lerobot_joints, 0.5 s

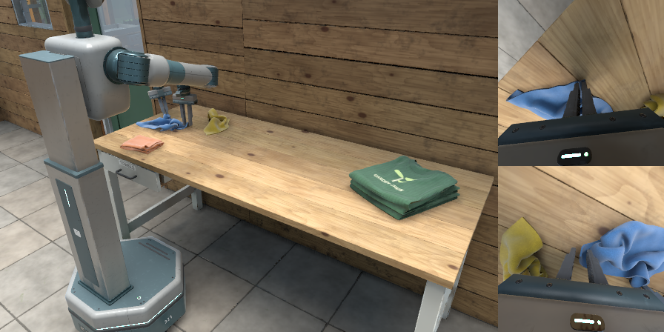R joints 73 1 -96 70 76 -78 55, 619 88 832, 0 0 -100, -27 96 0, 27. L joints 76 44 -102 78 102 -61 -93, 643 284 824, -7 -30 -95, 86 -50 9, 5. Torso joints 784. Base. Camera -823 -1429 1648, 70 53 -47, 59 -81 -3
{"right_j1.pos": 73.1, "right_j2.pos": 1.0, "right_j3.pos": -96.5, "right_j4.pos": 69.9, "right_j5.pos": 76.0, "right_j6.pos": -77.8, "right_j7.pos": 55.4, "right_grip.pos": 21, "left_j1.pos": 75.5, "left_j2.pos": 44.0, "left_j3.pos": -101.8, "left_j4.pos": 77.8, "left_j5.pos": 102.4, "left_j6.pos": -60.6, "left_j7.pos": -92.9, "left_grip.pos": 4, "t1.pos": 784.3, "forward.pos": 0.0, "left.pos": 0.0, "turn_left.pos": 0.0}

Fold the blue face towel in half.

{"right_j1.pos": 73.1, "right_j2.pos": 1.0, "right_j3.pos": -96.5, "right_j4.pos": 69.9, "right_j5.pos": 76.1, "right_j6.pos": -77.9, "right_j7.pos": 55.4, "right_grip.pos": 17, "left_j1.pos": 75.5, "left_j2.pos": 44.0, "left_j3.pos": -101.8, "left_j4.pos": 77.8, "left_j5.pos": 102.4, "left_j6.pos": -60.6, "left_j7.pos": -93.0, "left_grip.pos": 5, "t1.pos": 784.3, "forward.pos": 0.0, "left.pos": 0.1, "turn_left.pos": 0.0}
